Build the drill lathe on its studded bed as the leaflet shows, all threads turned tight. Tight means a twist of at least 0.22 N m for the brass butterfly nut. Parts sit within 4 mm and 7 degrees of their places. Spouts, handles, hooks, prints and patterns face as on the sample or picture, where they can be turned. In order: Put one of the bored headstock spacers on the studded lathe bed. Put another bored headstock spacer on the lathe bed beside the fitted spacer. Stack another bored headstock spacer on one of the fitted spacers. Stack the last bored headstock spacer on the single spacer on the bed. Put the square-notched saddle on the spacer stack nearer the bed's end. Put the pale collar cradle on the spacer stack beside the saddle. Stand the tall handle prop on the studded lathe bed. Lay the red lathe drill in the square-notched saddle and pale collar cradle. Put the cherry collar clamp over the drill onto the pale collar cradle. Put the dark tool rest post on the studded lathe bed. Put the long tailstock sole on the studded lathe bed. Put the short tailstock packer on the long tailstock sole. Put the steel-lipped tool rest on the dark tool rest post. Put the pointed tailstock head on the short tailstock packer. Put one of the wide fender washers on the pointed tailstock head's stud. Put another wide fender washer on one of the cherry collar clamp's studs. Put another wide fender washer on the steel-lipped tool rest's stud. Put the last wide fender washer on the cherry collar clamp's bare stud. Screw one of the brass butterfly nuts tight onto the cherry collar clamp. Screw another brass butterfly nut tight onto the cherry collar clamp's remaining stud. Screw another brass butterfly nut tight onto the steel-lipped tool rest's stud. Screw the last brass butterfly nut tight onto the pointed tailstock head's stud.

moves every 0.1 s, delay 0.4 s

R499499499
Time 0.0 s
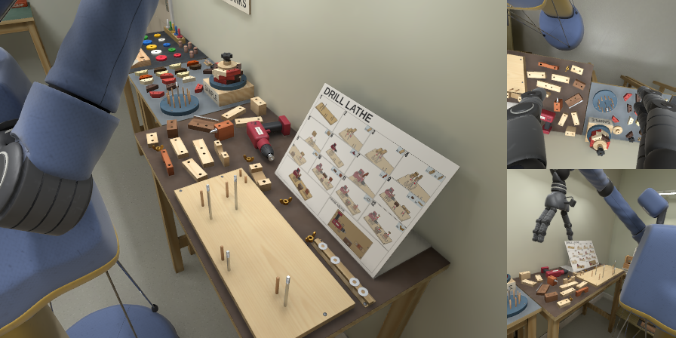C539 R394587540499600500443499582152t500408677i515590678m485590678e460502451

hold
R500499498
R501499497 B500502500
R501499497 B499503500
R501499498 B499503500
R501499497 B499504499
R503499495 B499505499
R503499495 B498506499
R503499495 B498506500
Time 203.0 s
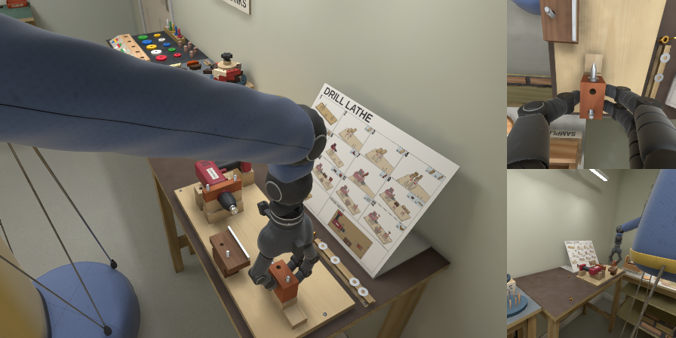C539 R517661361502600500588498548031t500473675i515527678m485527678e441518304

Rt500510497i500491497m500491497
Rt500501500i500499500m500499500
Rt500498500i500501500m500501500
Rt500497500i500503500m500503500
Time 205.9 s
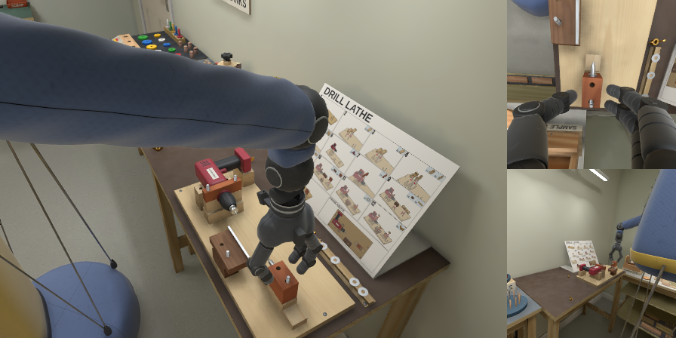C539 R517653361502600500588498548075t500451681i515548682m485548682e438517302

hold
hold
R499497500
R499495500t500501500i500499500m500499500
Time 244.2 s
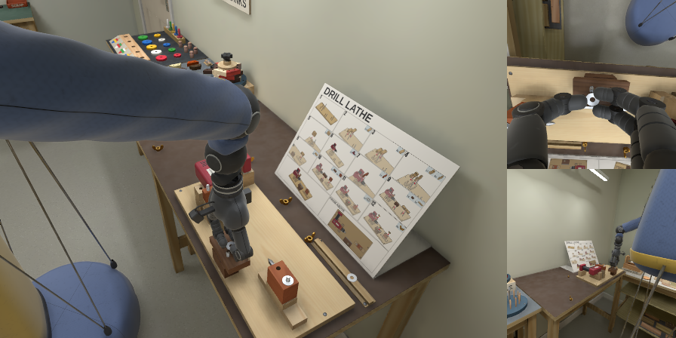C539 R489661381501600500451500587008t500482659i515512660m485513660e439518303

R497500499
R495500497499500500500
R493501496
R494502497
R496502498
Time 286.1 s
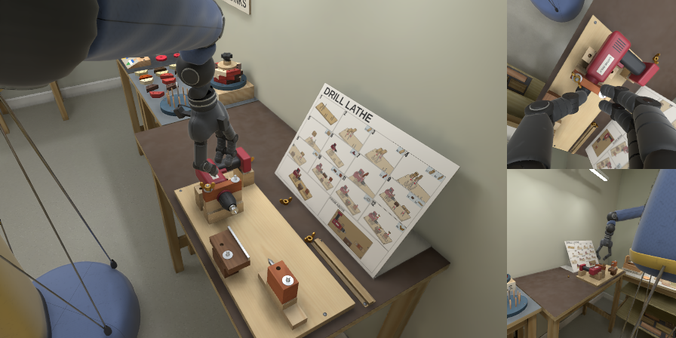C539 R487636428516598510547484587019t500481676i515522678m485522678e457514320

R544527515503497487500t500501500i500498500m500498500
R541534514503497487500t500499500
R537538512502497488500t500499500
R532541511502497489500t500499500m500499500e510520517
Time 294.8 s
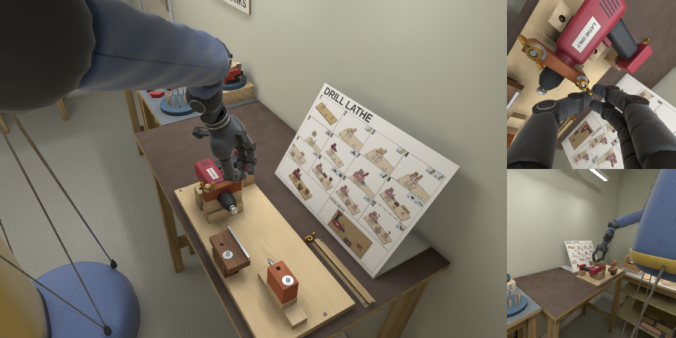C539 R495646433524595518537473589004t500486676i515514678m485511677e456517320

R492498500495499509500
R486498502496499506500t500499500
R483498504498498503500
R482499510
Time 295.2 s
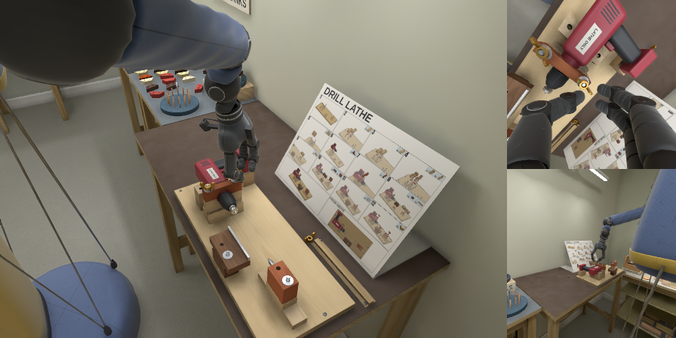C539 R494645432510599511538486591029t500473677i515524678m485524678e462516327

R485499517e509500515
R495499524500499500500e514497523
R507499527500498500500e515498524
R520499519500498500500t500503500
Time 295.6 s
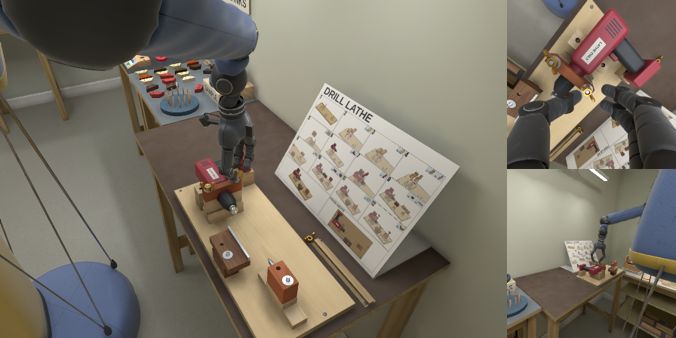C539 R488646434504600508537491593033t500471677i515526678m485526678e465516331

R527498505t500504499
R526498486500499499500t500504499
R513499473500498500500t500501499
R494499471500498500500
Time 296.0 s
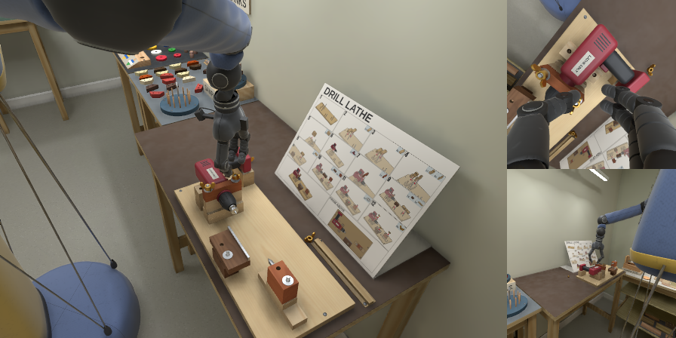C539 R489646442503600508535492593035t500469677i515526678m485527678e470515340

R479499478500498499500t500496501
R470499495500498499500e493500488
R471499511t500496502
R483498526500499500500
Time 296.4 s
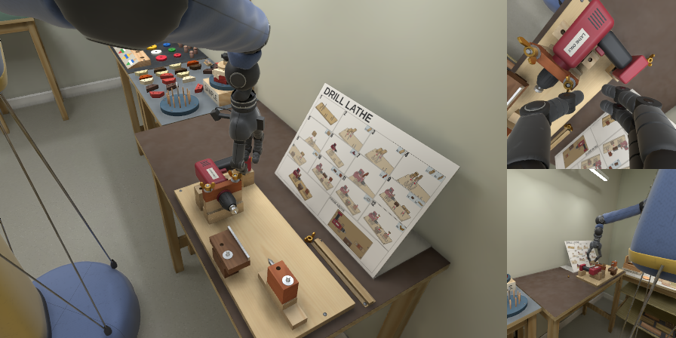C539 R497646437503600508533492594029t500476675i515527678m485527678e467515334

R499499530500498500500
R516499523
R525499510500499500500t500503499
R526499492500499500500t500503499e499496497
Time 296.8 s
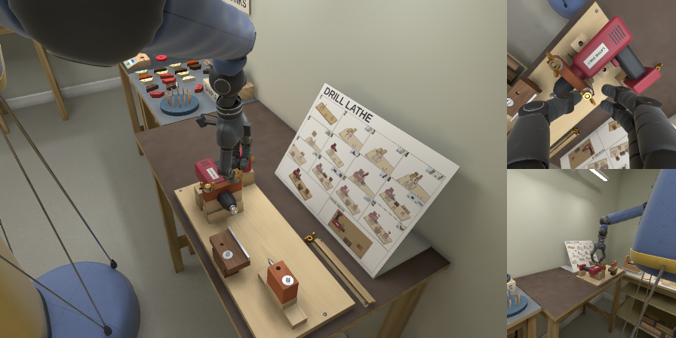C539 R486646437503600508531491595035t500469678i515526678m485527678e467515335

R520498477501498500500
R502498471501498500500
R485499474500498499500
R472499488t500497501
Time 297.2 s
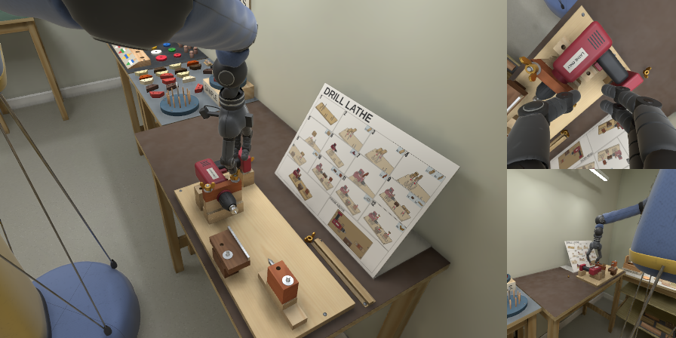C539 R493646444503600508530492595034t500470677i515527678m485527678e470515340

R469498504500498500500
R478498521500498500500t500497500
R492499529
R510499527500499500500e515498524
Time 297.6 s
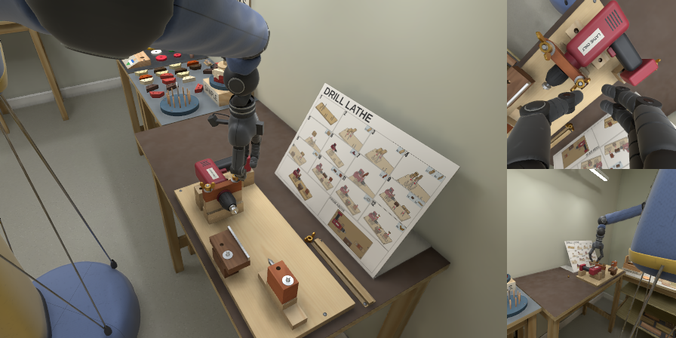C539 R493646433503600508527491596030t500474676i515527678m485527678e465515331

R522499517500498500500t500503499
R527498500t500504499
R525499482t500503500
R509499472500498500500
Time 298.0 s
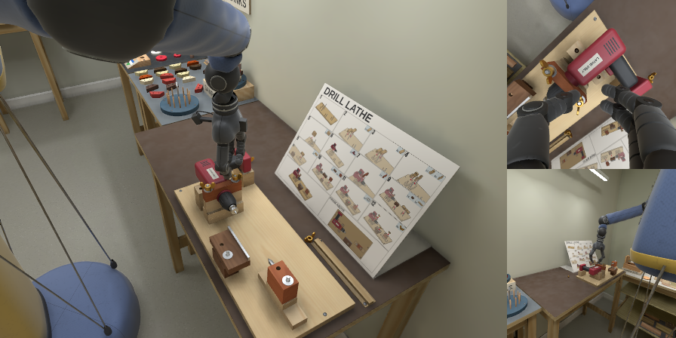C539 R487646441503600508525491596036t500468677i515527678m485527678e469515339

R492499471
R477499482500498499500t500497501
R469498497t500497501e494499490
R473499514500498500500t500496501
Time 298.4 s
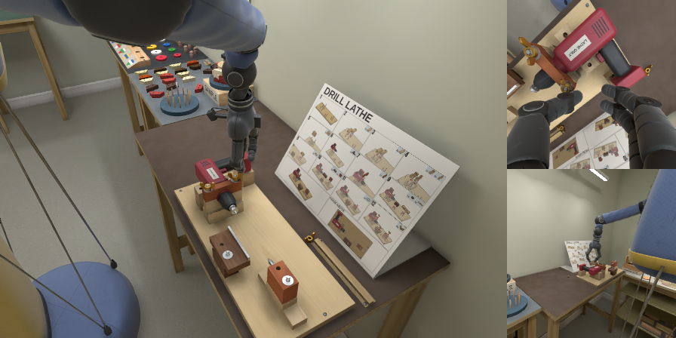C539 R496646438502600508523492597029t500475676i515527678m485527678e468515336

R485499527
R503500528
R518500522500499500500t500502500
R526500506500498500500t500504499
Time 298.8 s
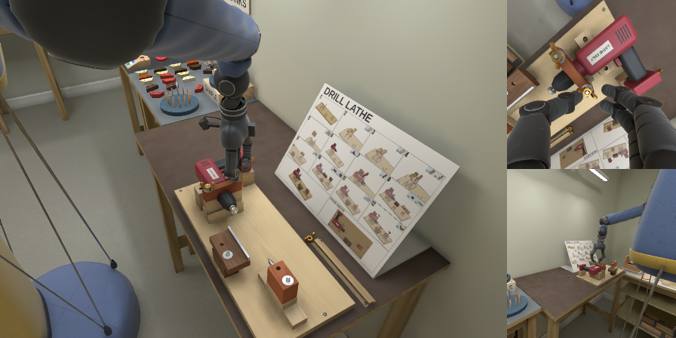C539 R488646434503600508521491597032t500472677i515527678m485527678e466515333

R529501490
R516501479501498500500t500502499e491499485
R503500475
R493499479500498499500t500498501
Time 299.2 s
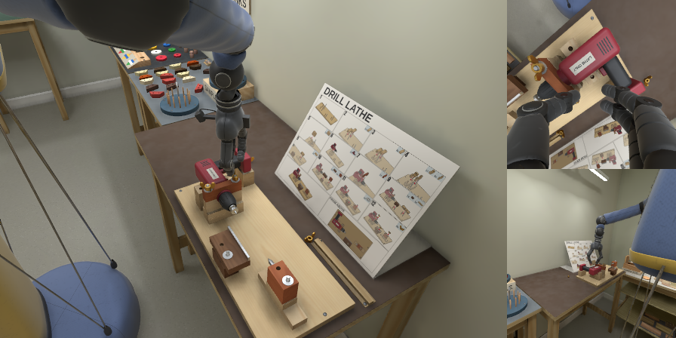C539 R489647444502600508520492598035t500469677i515527678m485527678e471515341

R487499485t500497501
R486498493t500497501
R488498497t500497501
R490499500500503500500
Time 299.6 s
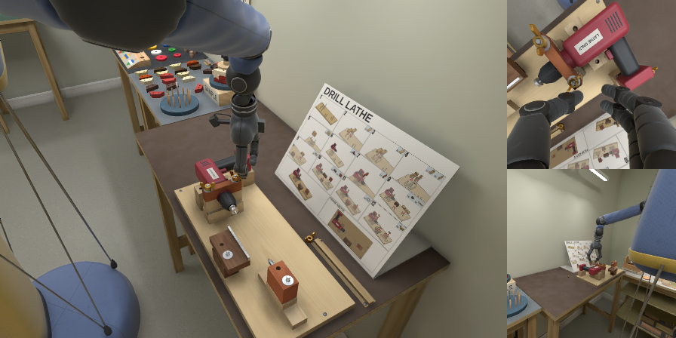C539 R495647435501600509517491598030t500474676i515527678m485527678e467515334

R492499501500507500500
R494499501500512500500
R497498502500517500500t500499500
R497498503500520500500e501501501
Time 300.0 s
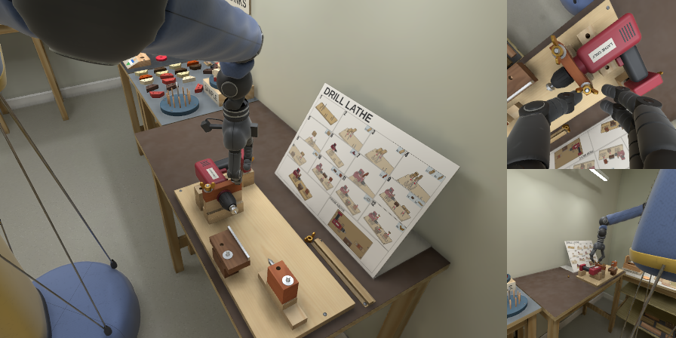C539 R491647433502600508516491598032t500472677i515527678m485527678e465515332

R498498504500521500500
R498498505500521500500t500501499
R498498505500521500500
R499498505500520500500t500503499e503501504
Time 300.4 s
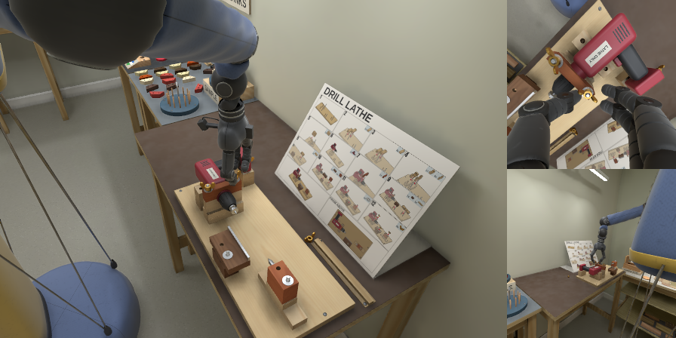C539 R490647433504600508535491593034t500470677i515527678m485527678e465516332

R499498506501520500500t500504499e503499506
R500498507501519500500t500505499e503499506
R500498508501517500500t500506499e503501506
R500498508500513500500t500507499e503503503
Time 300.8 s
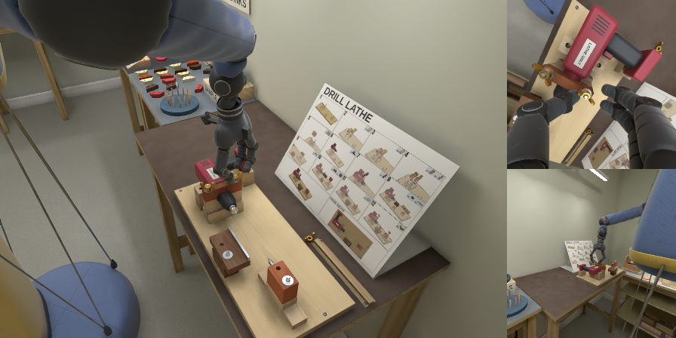C539 R490648434506600506563492577036t500468677i515527678m485527678e466516333

R500498507500509500500t500508498e502503502
R500498507501505500500t500509498
R499498507t500510498
Rt500512498
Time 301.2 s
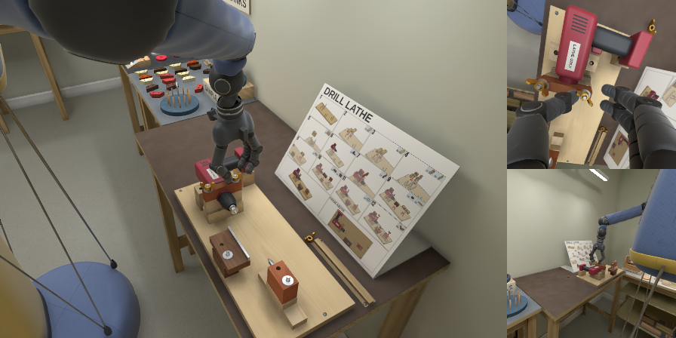C539 R491648435507600505578492563037t500467677i515527678m485527678e467516335

hold
R499498507t500513497
R499498504t500513497
R499497500t500514497
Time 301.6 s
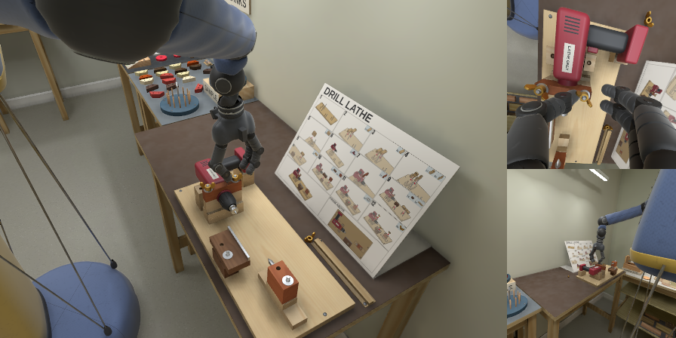C539 R491648435506600504580492559037t500468677i515527678m485527678e468516336

R499496495501502499500t500513496
R500494493t500512496
R501492495
R500489498t500503500i500499500
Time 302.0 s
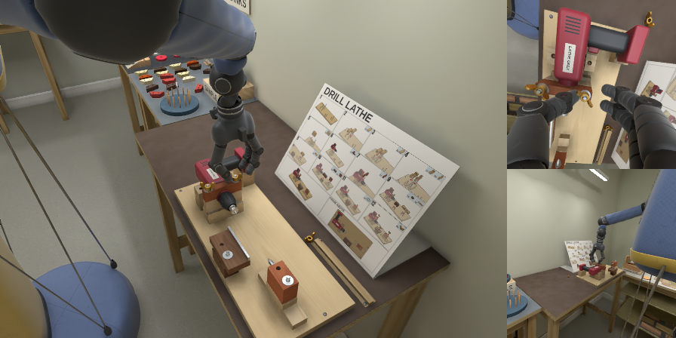C539 R491648434506600504581493559034t500470677i515527678m485527678e467516335

R500482502t500498501i500498500m500498500
R500476505t500497502i500495500m500496500
R502476516500501500500t500497501i500499499m500500501
R503481529t500501500i500498499m500499499
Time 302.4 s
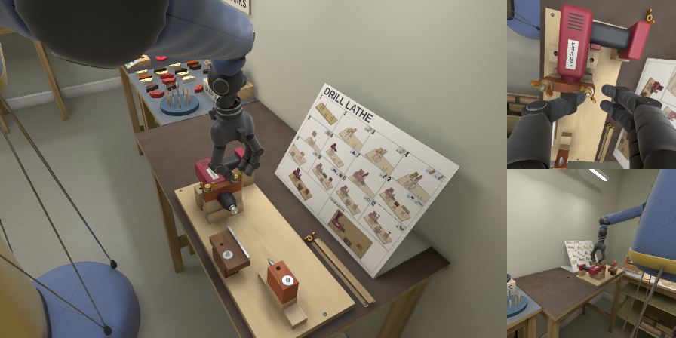C539 R491646432507600505581492558023t500481674i515527678m485527678e465515331

R506489542499502500500t500501501i500496500m500497500e524494539
R508495551499503500500t500500501i500499500m500498499e528496549
R509498556t500502500i500497500m500497500e527499552
R508502556500502500500t500503500i500496500m500496500e524503552
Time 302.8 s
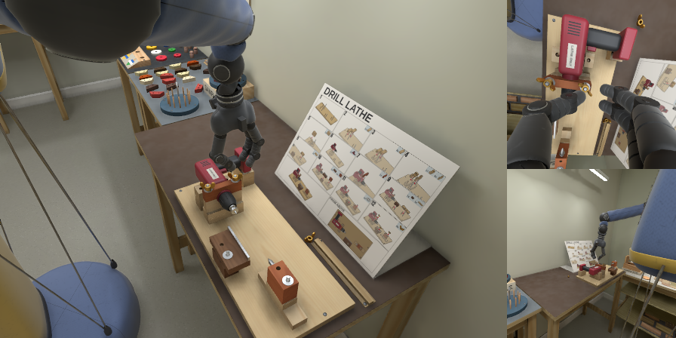C539 R492637438507600505582491557024t500478676i515524678m485525678e467513335

R508511553500502500500e521506552
R507522550500503500500m500496500
R506530547i500499500m500499500
R506534544501502499500t500504499i500498499m500498499e512519547
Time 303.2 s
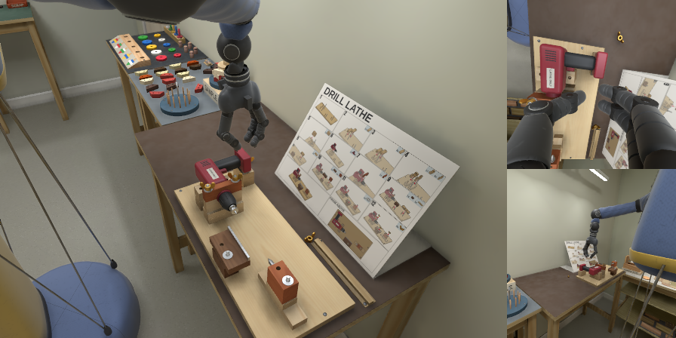C539 R496636460507600504584492554019t500480676i515520678m485522678e479512357

R506538539501502499500t500501500i500499500m500501500
R505541535t500503499i500497499m500498499
R502541524501501499500t500498501i500500501m500499501
R501539514e501523521
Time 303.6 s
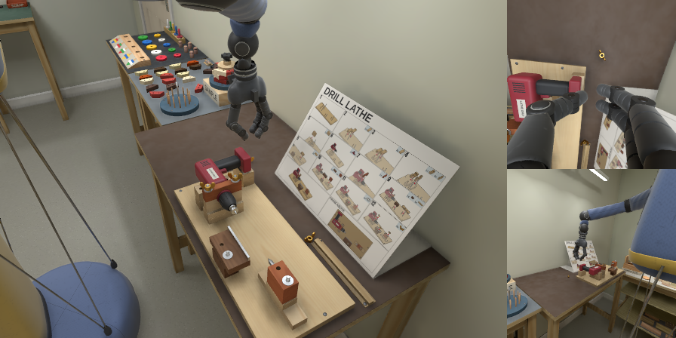C539 R499646478506600503585493552014t500482676i515518678m485519678e486518379

R500532505e499520510
R499524501e499516507
R499515499e499510503
R498508500e499508501
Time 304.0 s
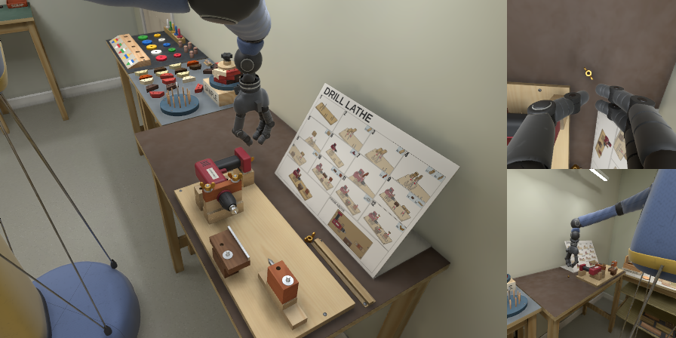C539 R501664491506600503587493550011t500484676i515516678m485517677e487528393

R499502501
R499500500
hold
hold
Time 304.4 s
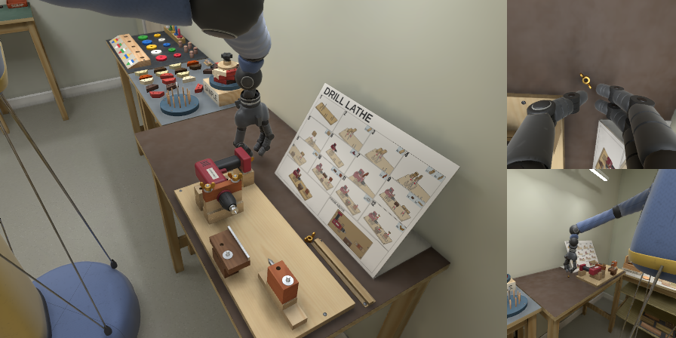C539 R501674492507600504586492550013t500482677i515517678m485517678e487532396

hold
R498501500
R498504500
R499509500
R499512499500501500500
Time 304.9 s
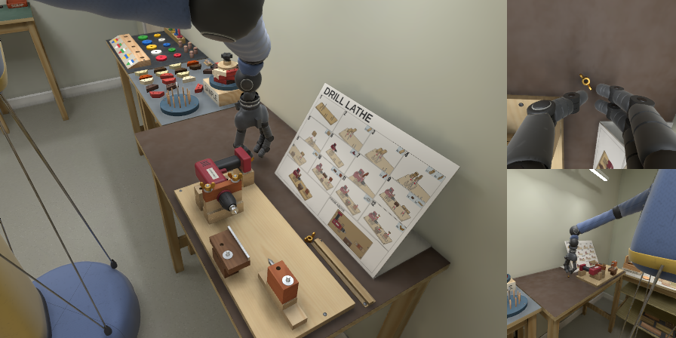C539 R502674492507600504586492550013t500482677i515517678m485517678e487532395

R498512499
R498509500500500500500
R499505501
hold
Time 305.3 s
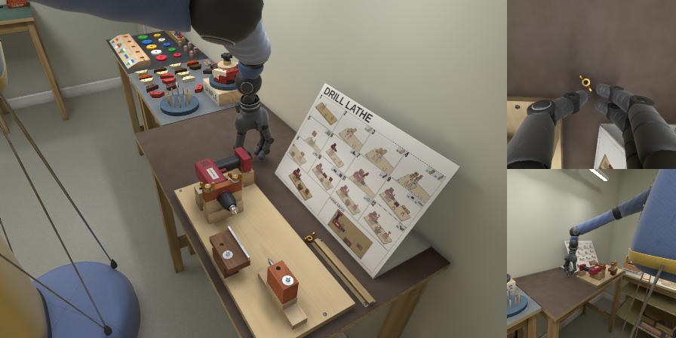C539 R502678491507600504587492549013t500482677i515517678m485517678e487535396

Rt500499500
Rt500504500i500495500m500496500
Rt500505500i500494500m500495500
Rm500495500
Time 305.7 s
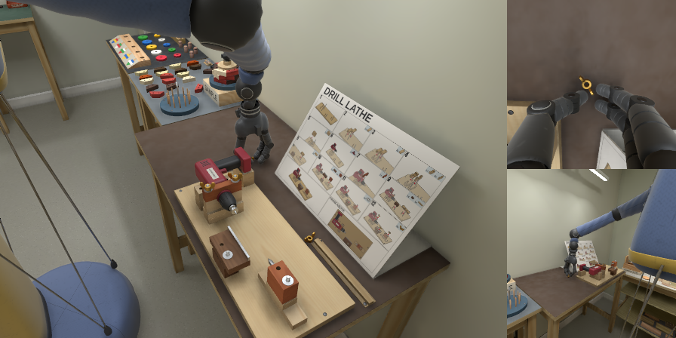C539 R502681491507600504587492549013t500482677i515517678m485517678e486537396

Rt500505500i500494500m500495500
Rt500504500i500494500m500495500
Rt500504500m500495500
Rt500501500i500498499m500498500
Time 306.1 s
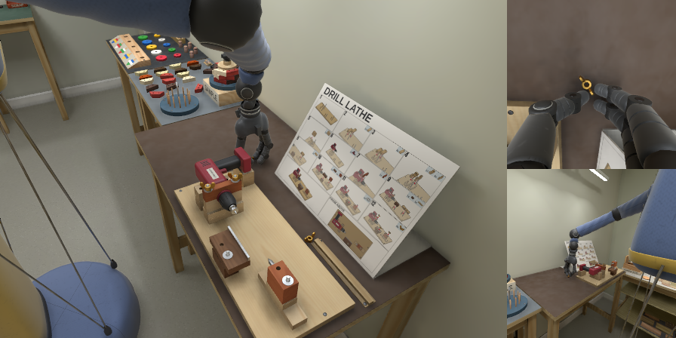C539 R502681491506600504587492549004t500486676i515512678m485513678e486537397

Rt500504498i500496498m500497498
Rt500506497i500494497m500496498
Rt500507497m500496498
Rm500497499
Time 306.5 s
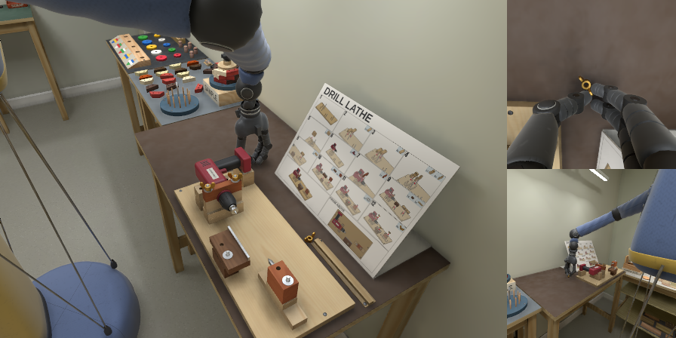C539 R502681491507600504587492549000t500489676i515508679m485508678e486537397

Ri500494497
R498495500
R498489500
R499478501e502487498
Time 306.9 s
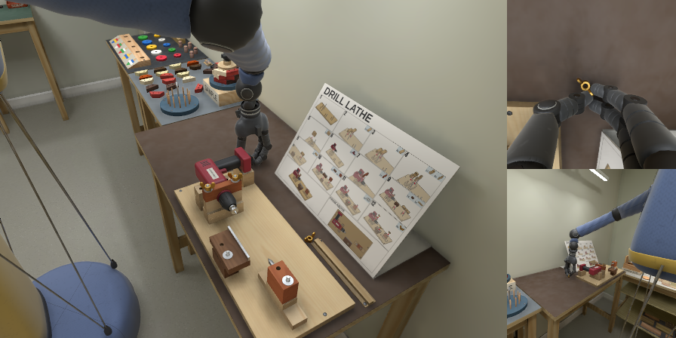C539 R502681491507600504587492549000t500492675i515508678m485506677e486537396

R499468501
R499462500
R498462497499498500500
R498463492499494500500e500480487
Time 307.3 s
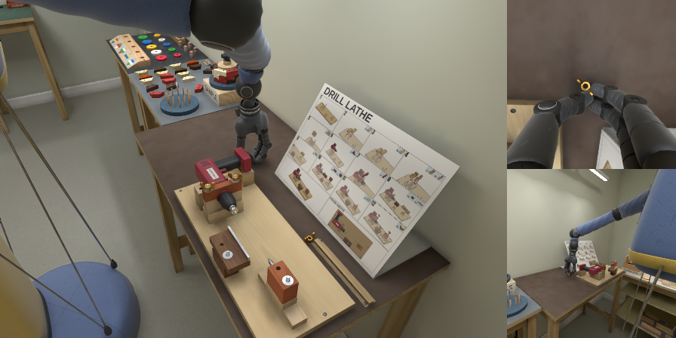C539 R502677491507600504587492549000t500492675i515507678m485505677e487534395

R497463487499490500500e499478482
R496463479499486501500e498476478
R494463475498482501500
R494462472498480501500
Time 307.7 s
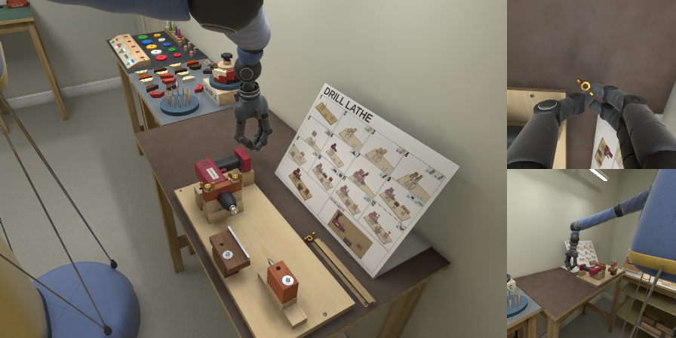C539 R501662490507600504585492552000t500492675i515508678m485505677e487526391

R494463472498480501500
R494469472498480501500
R494475472498480501500e492485473
R494483472498480501500e492487475
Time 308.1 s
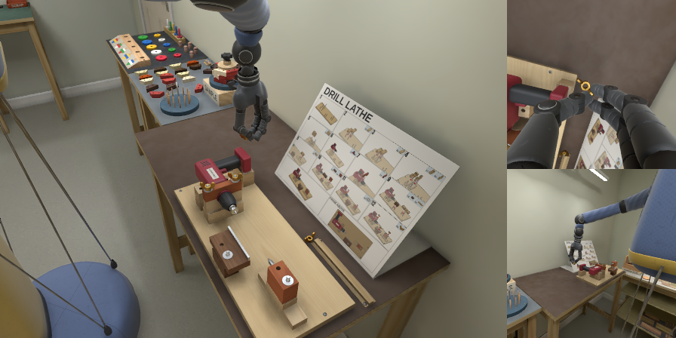C539 R500647480506600504570493571000t500492675i515508678m485505677e486515379

R494490472498480501500
R494495472499480501500
R494498472499480501500
R494498472499480500500
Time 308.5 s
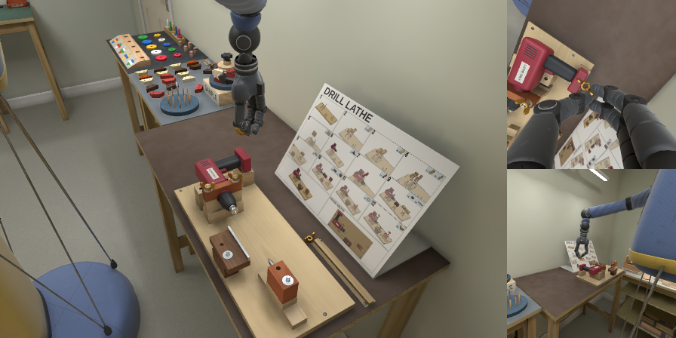C539 R498636468504600504546495588000t500492675i515508678m485505677e482508367

R494498472499480500500
R494498472499480501500e489499477
R494499473499480501500e489496477
R494499473499480501500
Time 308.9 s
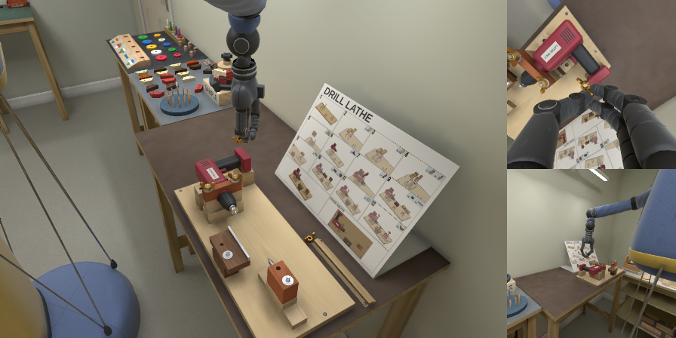C539 R496636454502600503515497599000t500492675i515508678m485505677e478507355

R494498472499480501500
R493499472499480501500
R494499472500481501500
R494499472500481501500
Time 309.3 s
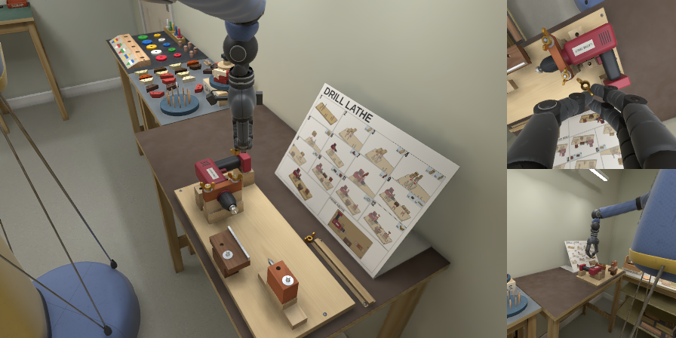C539 R494635444501600503489497599000t500492675i515508678m485505677e473506345

R494498472500480500500
R494498473499480500500
R494498473499480501500
R494499473500480501500
